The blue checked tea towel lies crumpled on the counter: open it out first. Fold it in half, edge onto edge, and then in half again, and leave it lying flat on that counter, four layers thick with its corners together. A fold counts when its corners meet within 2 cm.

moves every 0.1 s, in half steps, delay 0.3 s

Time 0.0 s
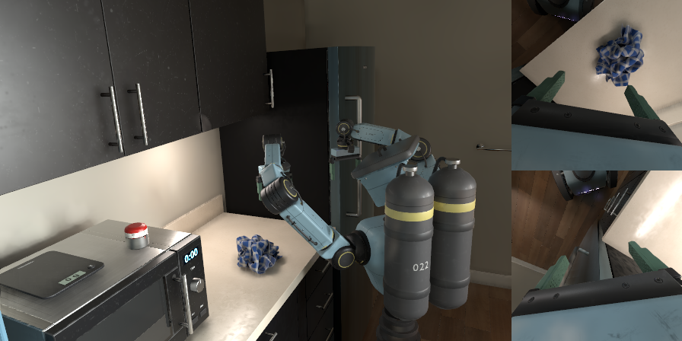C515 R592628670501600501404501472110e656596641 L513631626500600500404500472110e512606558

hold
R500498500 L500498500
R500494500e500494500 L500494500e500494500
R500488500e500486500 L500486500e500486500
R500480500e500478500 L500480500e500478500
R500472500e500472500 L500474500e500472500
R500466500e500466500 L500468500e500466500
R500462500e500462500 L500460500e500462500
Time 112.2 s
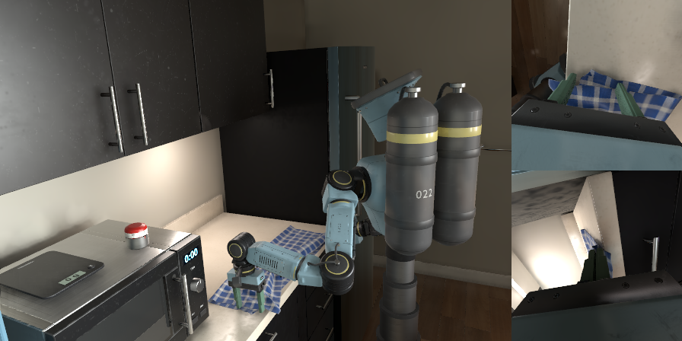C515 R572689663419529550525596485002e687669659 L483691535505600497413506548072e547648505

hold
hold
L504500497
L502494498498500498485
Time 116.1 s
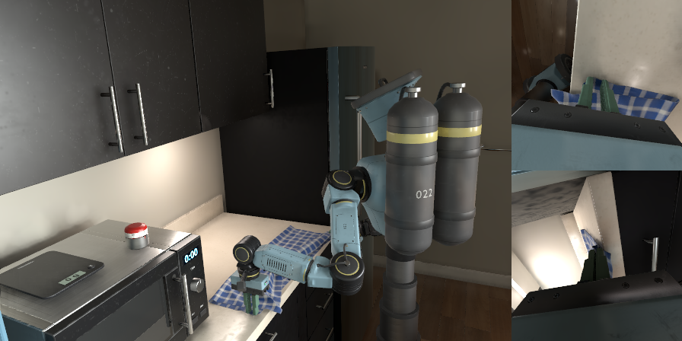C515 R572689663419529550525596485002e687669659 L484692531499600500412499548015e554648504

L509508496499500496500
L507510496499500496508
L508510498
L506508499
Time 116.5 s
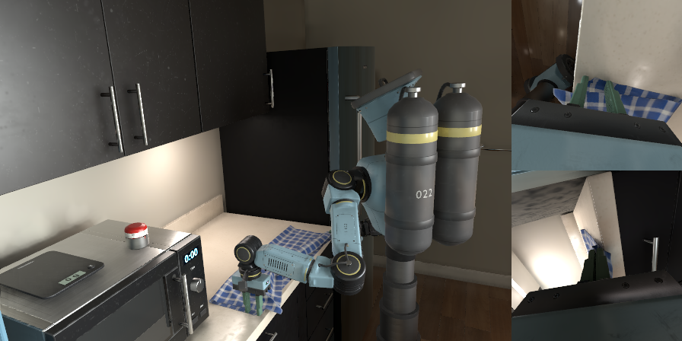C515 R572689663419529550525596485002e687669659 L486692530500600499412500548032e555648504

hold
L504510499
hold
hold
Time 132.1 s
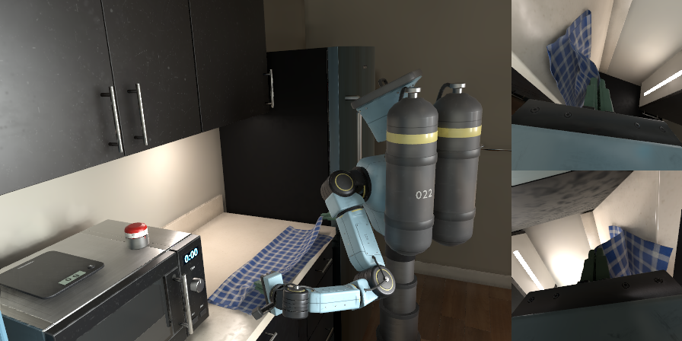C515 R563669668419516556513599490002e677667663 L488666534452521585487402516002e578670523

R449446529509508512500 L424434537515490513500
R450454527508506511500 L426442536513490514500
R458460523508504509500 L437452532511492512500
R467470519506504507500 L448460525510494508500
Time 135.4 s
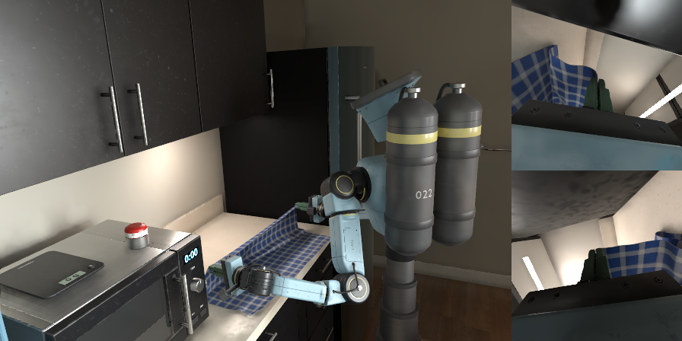C515 R539663682426505567504600497002e653664660 L454663548428513568490401508002e563676530

R571556460491490488500 L564556466478520482500e526470466
R568548463494492489500 L558548467478520482500e520472469
R560540467494492491500 L551540473478518484500
R550532473494492493500 L541530479479514488500
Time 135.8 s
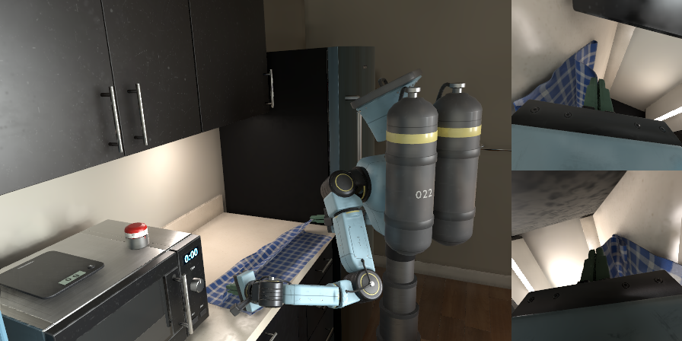C515 R553675674422517560514599490002e670668661 L467675542439531573479405523002e571671523

R539524480494494493500 L531524483481510490500
R524516487497496495500 L520514490488508492500
R513510493500496498500 L511508494493506495500
R505504497 L504502497
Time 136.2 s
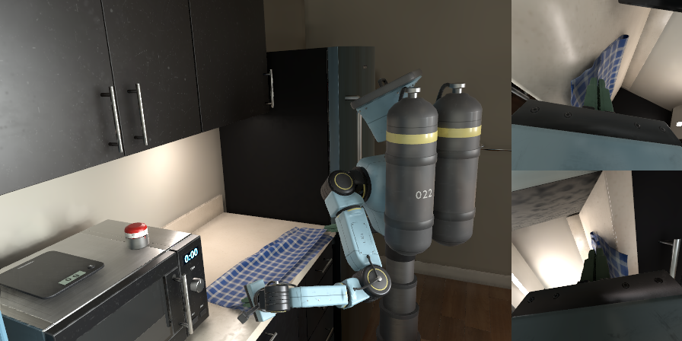C515 R568686666419527553522596486002e684669660 L480686535455551574472414543002e575666518

hold
hold
hold
hold
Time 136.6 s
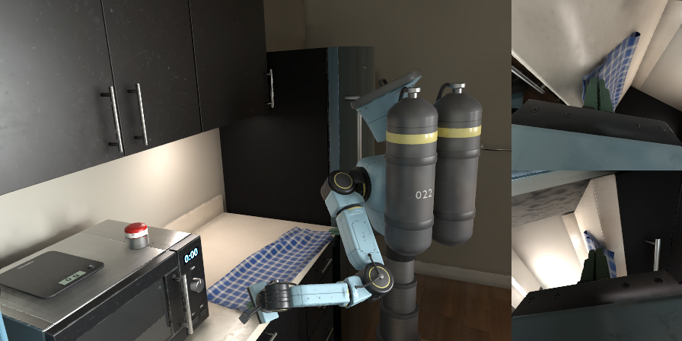C515 R572688664418529550525596485002e688669660 L483688534461557572471418549002e575663516

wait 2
R495490503500502502500 L495492503502498502500
R486478509501504504500 L487480507507496505500
R473462516504504507500 L475464516514492509500
R460448523506504509500 L462452522521488514500
R447432528508506511500e443488518 L449438529526486517500
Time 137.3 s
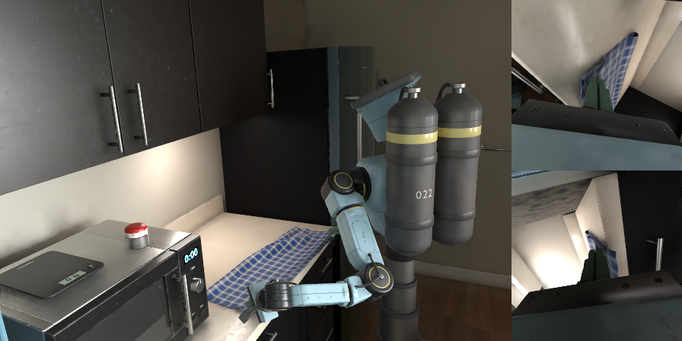C515 R571687664419528551523596485002e687669660 L482687534460556572471417548002e575664516

R439424531508510511500e430484519 L441430531526484517500
R434420534509510512500 L436426534526484519500
R434420534511510514500 L438422534527482521500e464530532
R438418534512510516500 L439420531525482521500
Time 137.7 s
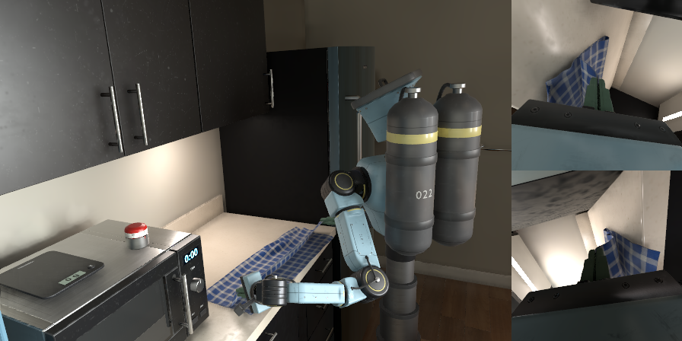C515 R562675670419519555516598489002e679668662 L473675539448539576477408531002e573667518

R439414531512508516500 L443418530525482521500
R445412528511508514500 L449416527523482522500
R449408527513510514500e436466507 L454414526521482520500
R454412526511508512500e442462508 L462416522516484519500
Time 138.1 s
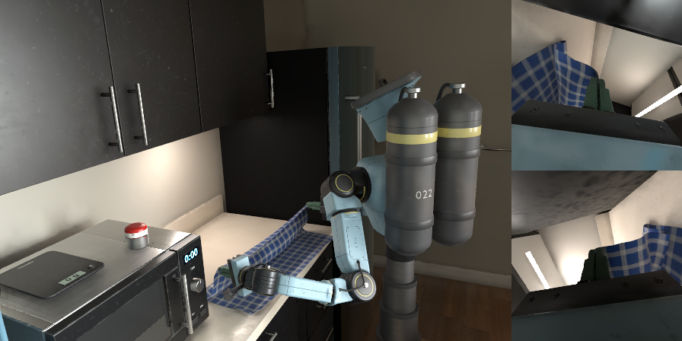C515 R547657677422506562505600496002e663664664 L460658546435516574488401511002e565672524

R460418523508506511500e450464506 L467422517514488516500
R467432519508504511500e460470502 L474436514511492512500
R474444514508504509500 L482452510508494509500
R482462510505502505500 L489468506505496505500
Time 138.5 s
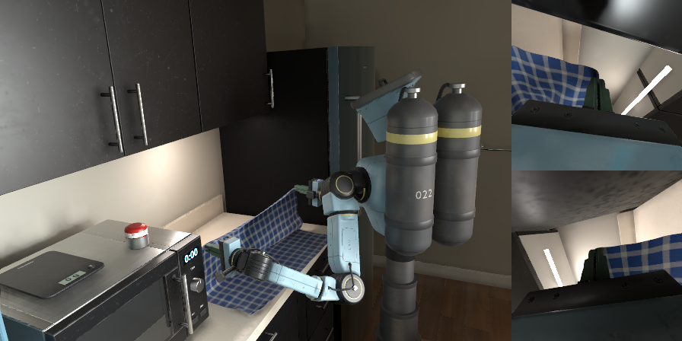C515 R536638683426494567496600504002e649657665 L451640551425496566502400496002e558676529

R489478506503502504500 L495482503503498504500
R496490503503500504500 L498492500503500504500
hold
hold
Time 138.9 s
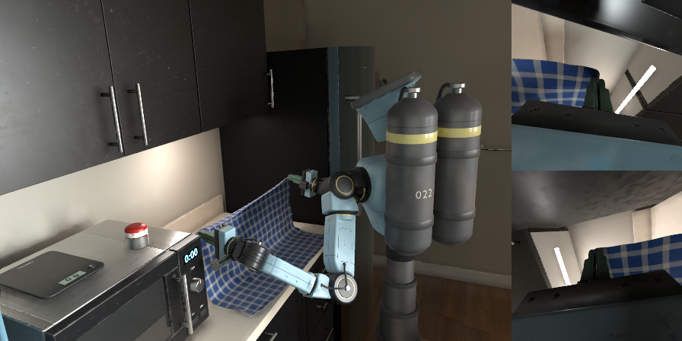C515 R531628685428488568491599509002e642652665 L447631553423489563507401492002e552675530

hold
R500500500
hold
hold
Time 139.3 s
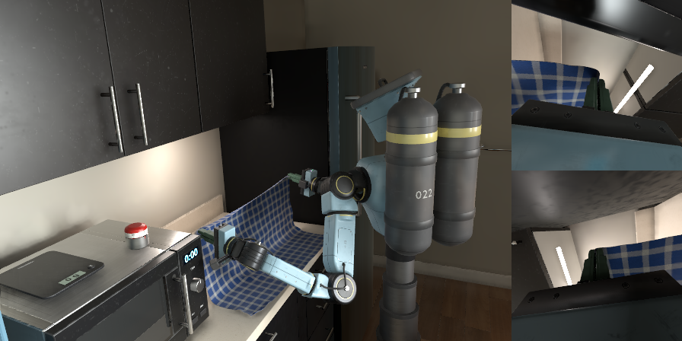C515 R531626686428486568490599510002e641651665 L447630553424487563509401490002e552676530

hold
hold
hold
hold
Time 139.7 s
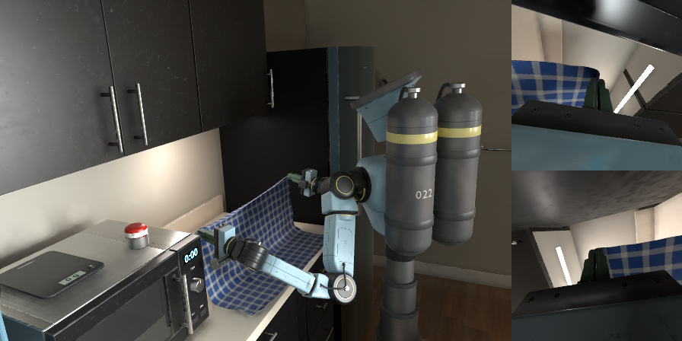C515 R531626686428486568490599510002e641651665 L447630553424487563509401490002e552676530

hold
hold
hold
hold
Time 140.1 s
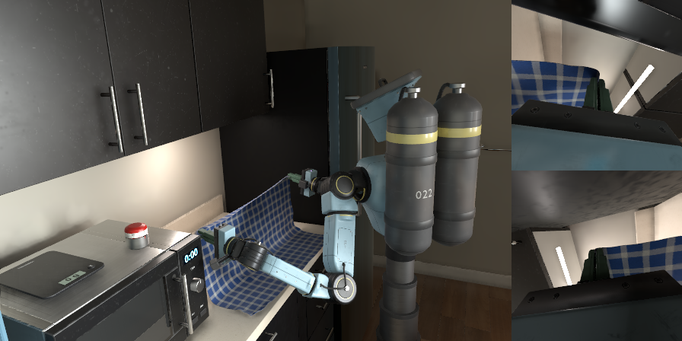C515 R531626686428486568490599510002e641651665 L447630553424487563509401490002e552676530

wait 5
R495506503497500496500 L498504500498500498500
R489516506495500495500 L496510503497500496500
R483528508494500493500 L495522503497500495500
R483540508492500493500 L496532501494500493500e505504505
R487550507492500491500 L500542500492500491500
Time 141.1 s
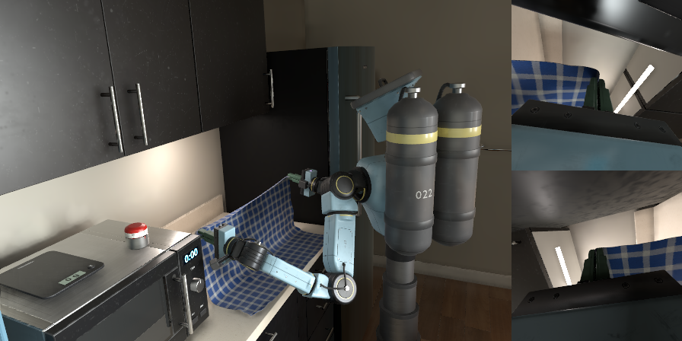C515 R530627686428487568491599509002e641651665 L447630553424488563508401491002e552675530

R493558504492500491500 L502548500492500491500
R500560500492500491500 L505550497492500491500
R505556497492500493500 L507544496494500493500
R506532499 L505528497497500495500
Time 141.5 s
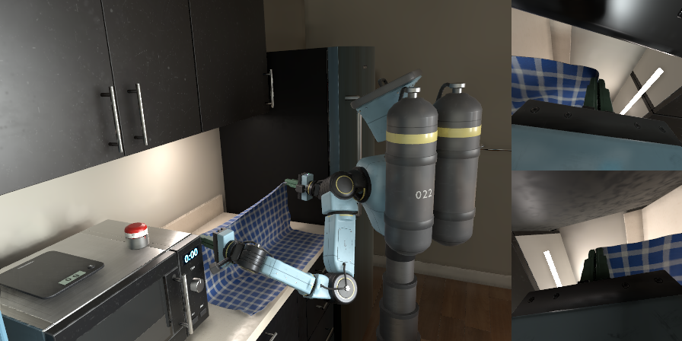C515 R527635688427495569496600504002e639652663 L446637554423495564503400495002e553676530

R502512500
R500500500500500498500
hold
R500498500
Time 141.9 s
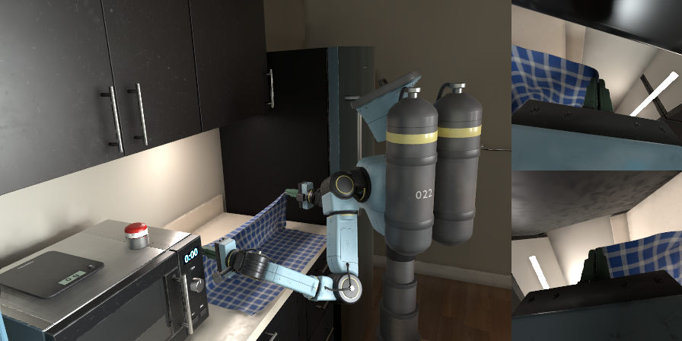C515 R528646688427501569501600499002e641656661 L447646553423501564498400499002e556676530

hold
hold
hold
hold
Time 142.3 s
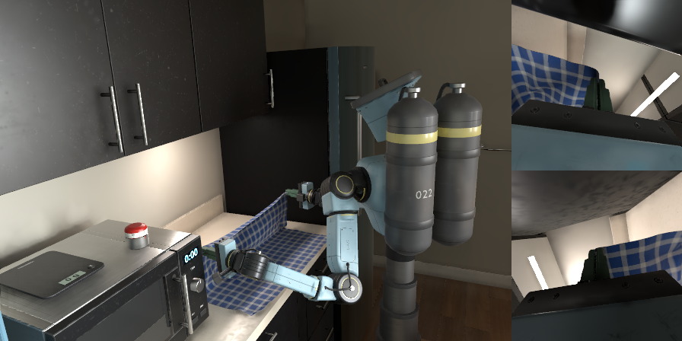C515 R528646687427502569502600499002e640655662 L447646553423502564498400500002e556676530

hold
hold
hold
hold
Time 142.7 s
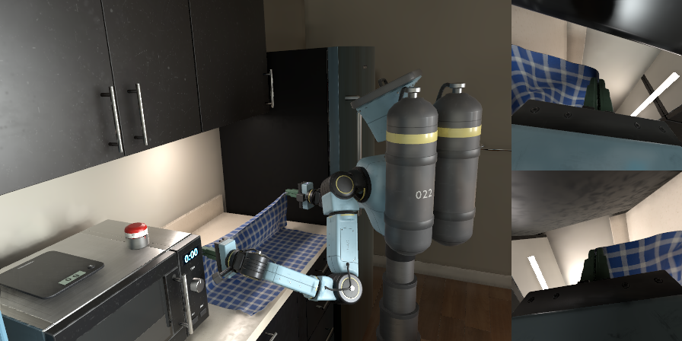C515 R528646687427502569502600499002e640655662 L447646553423502564498400500002e556676530

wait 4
R507504496500498500500 L504506497498500498500
R517510492498496498500 L507514496497502496500
R529518484495496495500e531508512 L515524493495504495500
R542530477494496493500e542514514 L522536487492506491500
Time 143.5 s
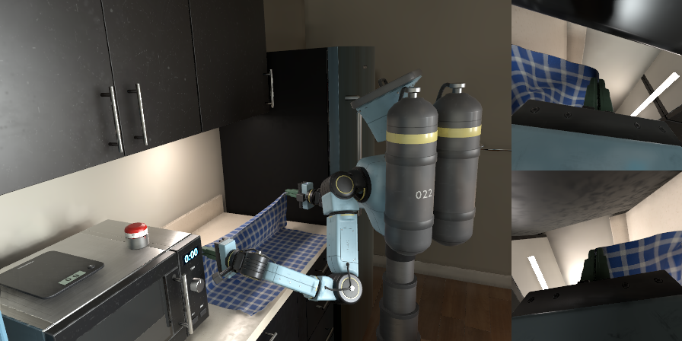C515 R528646687427502569501600499002e640655662 L447646553423502564498400500002e556676530

R555544470494494493500 L531550481489510486500
R562556466494492493500 L540560477486512482500
R566564464492490491500 L548566474482516481500
R566570466492490489500 L553570470480518482500
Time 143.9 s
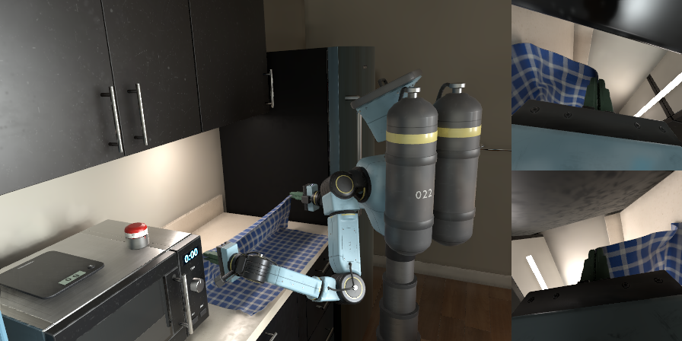C515 R534650684425506566505600496002e647658664 L450651552425507566494400504002e559675528

R568574463492492491500 L557568470480520482500
R568574463494492491500 L558566467478518482500e526478478
R564570464494490491500 L558562467478518482500
R561564469494490489500e565506497 L557560470478518482500
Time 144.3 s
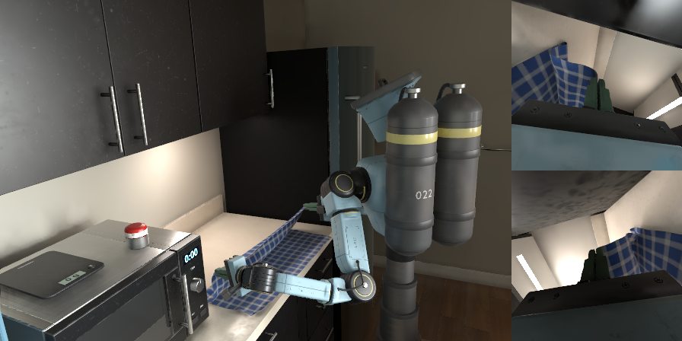C515 R548663677422515560512599491002e662664664 L460665546435525572482403518002e566671523

R555558470492494489500e556504496 L553554470479518486500
R548550474494496491500 L548546474481516490500
R538540478497496495500 L540536477486510491500
R530530486497496496500 L531526483490508492500
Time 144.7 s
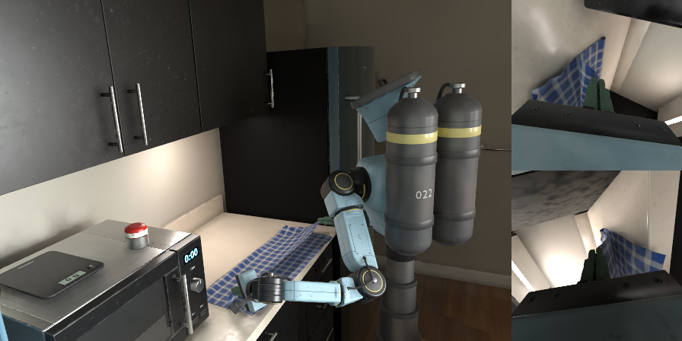C515 R560677670419521555518598488002e678668662 L471677540447542574474409533002e571667518

R520520490497496496500 L520516490493506495500
R511512494 L511508494
L505504497
hold
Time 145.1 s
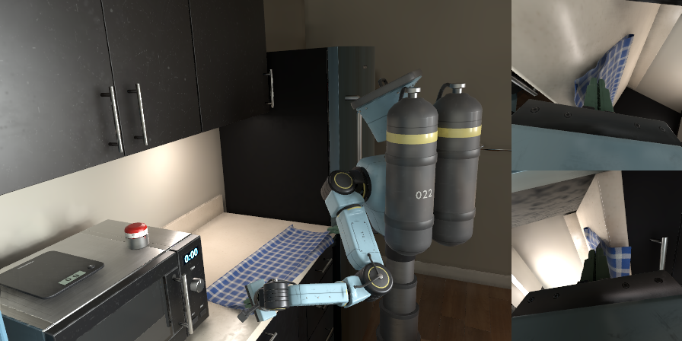C515 R571687664419528551524596485002e686670659 L481687535459555573471417547002e575663515

hold
hold
R493492504500502502500 L493492504502498502500
R484482510503504504500 L487484507507496505500
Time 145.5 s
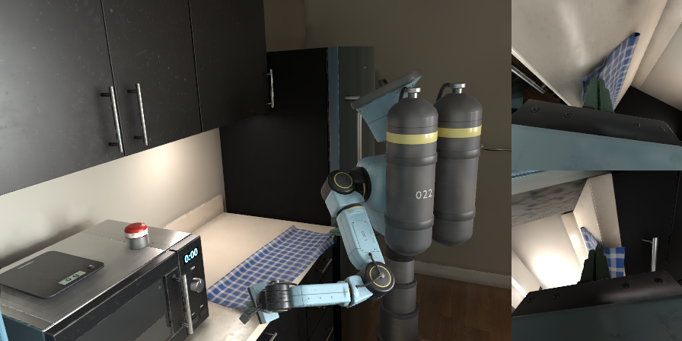C515 R572689663418529550525596485002e688670659 L483688534461557572471418549002e576663515

R467468519506506507500 L475470516514492509500
R452454526506506511500 L462456522521488512500
R440442533506506511500 L449442527524486515500
R432434537508508511500e428486515 L441434531526484517500e473530526
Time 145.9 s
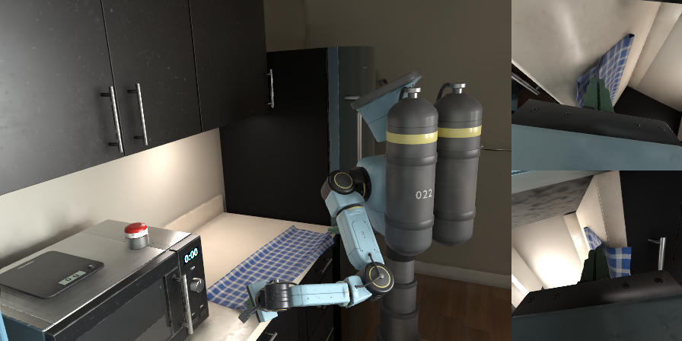C515 R570686665419527552523596486002e686670659 L481686535458553573472415545002e576663515

R429428540509512512500e421484513 L438430534526482519500
R428426538509512514500 L436428534527482521500
R432422537511512512500 L440424533525482521500
R434418536511510512500 L443422530525482521500
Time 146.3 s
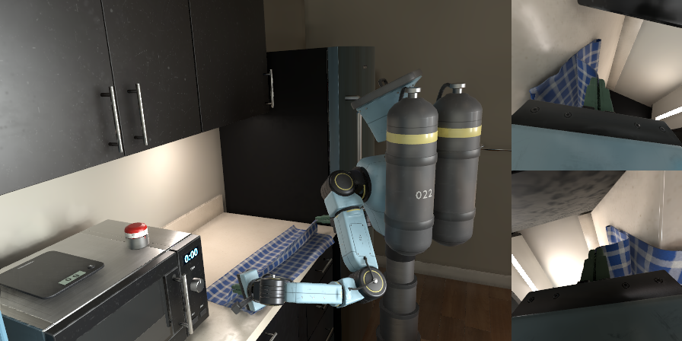C515 R556673672420517558514599490002e674669661 L470673541445534576479406526002e571668519

R440416533511510512500 L447420530521482520500
R445414530511510514500 L450418527518484519500
R452410526511508512500e442460506 L460418523516486517500e463512520
R458412523510504510500e451456510 L467420517514488516500e464508516
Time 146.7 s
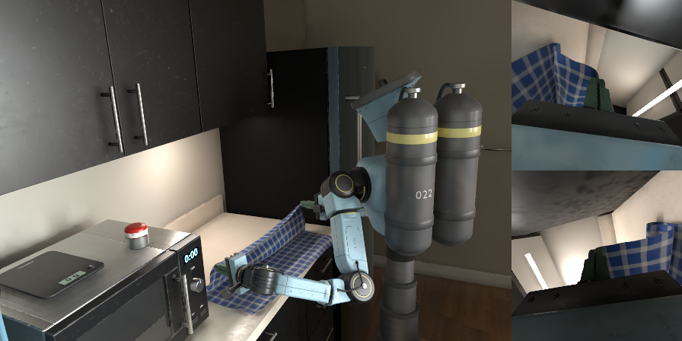C515 R541656680424505565504600497002e657664662 L457656548431510572491401506002e564673525

R469416519510502510500e461462510 L474424514511490512500e467502509
R478426513508500511500e473470508 L482436510508494511500e472498502
R487440505506500509500e481476508 L487450507508496509500
R493454504505500505500 L493462504505498505500
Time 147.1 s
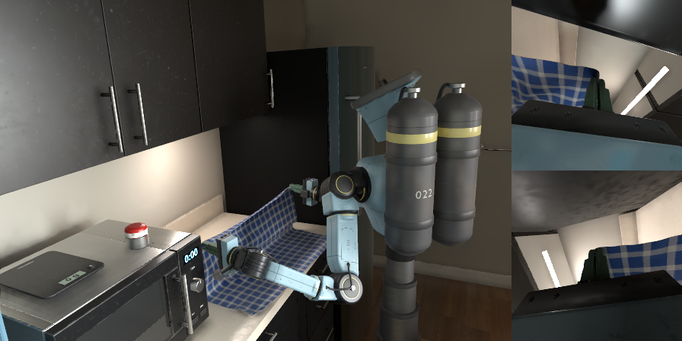C515 R531637686427493568495600505002e644656663 L449638552424495565503400495002e556676529

R496468503505500503500 L496474501503500505500
R500480500503500504500 L500486500503500505500
R500492500503500504500 L500496500
hold
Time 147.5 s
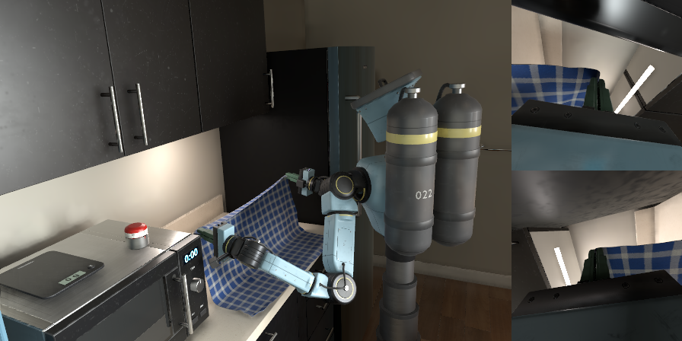C515 R528626687428487568490599509002e639651665 L446629554423488563508401491002e551675529

hold
hold
hold
hold
